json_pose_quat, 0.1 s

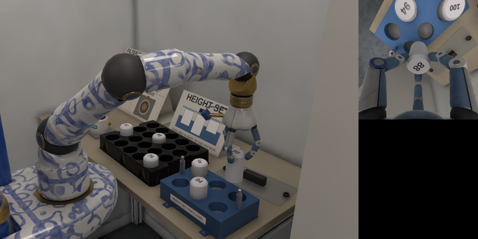R 426 -315 182, 1 1 -100, 98 21 1, 44, tips 0 -30 146, 27 15 146, -26 15 146. Base. Camera -319 -881 673, 63 68 -39, 74 -67 2
{"arm": {"position": [0.426, -0.315, 0.182], "rotation": [0.001, -0.627, -0.779, -0.005], "gripper": 0.044, "thumb": [0.000, -0.030, 0.146], "index": [0.027, 0.015, 0.146], "middle": [-0.026, 0.015, 0.146]}, "base": [0.000, 0.000, 0.000]}

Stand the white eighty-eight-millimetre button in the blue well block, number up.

{"arm": {"position": [0.415, -0.340, 0.166], "rotation": [-0.001, -0.628, -0.778, -0.002], "gripper": 0.030, "thumb": [0.000, -0.018, 0.142], "index": [0.012, 0.007, 0.141], "middle": [-0.011, 0.007, 0.140]}}
